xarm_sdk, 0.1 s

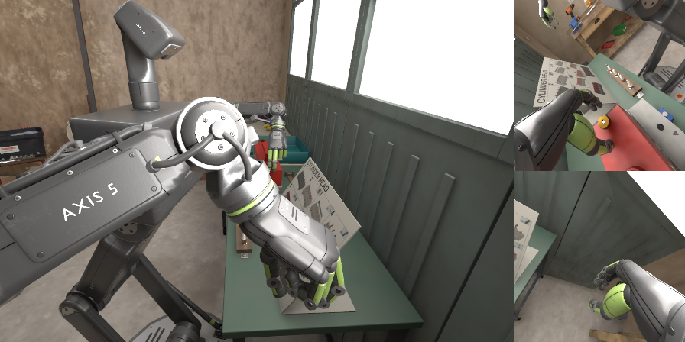R 412 -325 1136, -1 0 -100, 100 1 -1, 25, tips 15 27 124, 24 67 126, 6 67 125, -10 40 66, -21 39 60. L 289 404 1008, 1 1 -100, -12 99 1, 67, tips 15 -6 124, 24 -88 125, 6 -88 125, -10 -41 64, -21 -39 59. Base. Camera 400 -566 1403, -16 90 -40, 98 19 3
right.set_servo_cartesian([411.9, -324.7, 1135.9, -179.7, 0.2, 90.3])
right.set_gripper_position(219)
right.move_thumb(14.7, 27.0, 124.2)
right.move_index(24.1, 66.8, 125.6)
right.move_middle(6.1, 66.6, 125.4)
right.move_ring(-9.9, 39.9, 65.9)
right.move_little(-21.2, 38.8, 59.6)
left.set_servo_cartesian([289.4, 404.3, 1007.7, 179.5, 0.7, -173.1])
left.set_gripper_position(591)
left.move_thumb(15.2, -5.9, 124.0)
left.move_index(23.7, -87.8, 125.4)
left.move_middle(6.3, -87.6, 125.4)
left.move_ring(-9.9, -40.7, 63.8)
left.move_little(-21.3, -38.8, 59.1)
base.move(0.0, 0.0, 0.0)

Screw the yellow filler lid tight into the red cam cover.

right.set_servo_cartesian([411.8, -324.7, 1136.0, -179.7, 0.1, 90.3])
right.set_gripper_position(220)
right.move_thumb(14.6, 27.1, 124.2)
right.move_index(24.2, 67.1, 125.6)
right.move_middle(6.1, 67.1, 125.5)
right.move_ring(-10.0, 39.9, 65.7)
right.move_little(-20.9, 38.8, 59.6)
left.set_servo_cartesian([307.8, 414.2, 1028.9, 180.0, 1.3, -170.6])
left.set_gripper_position(595)
left.move_thumb(15.3, -6.0, 124.0)
left.move_index(23.6, -88.1, 125.7)
left.move_middle(5.8, -88.0, 124.9)
left.move_ring(-9.9, -40.7, 65.1)
left.move_little(-20.8, -38.6, 59.3)
base.move(0.1, 0.2, 0.0)
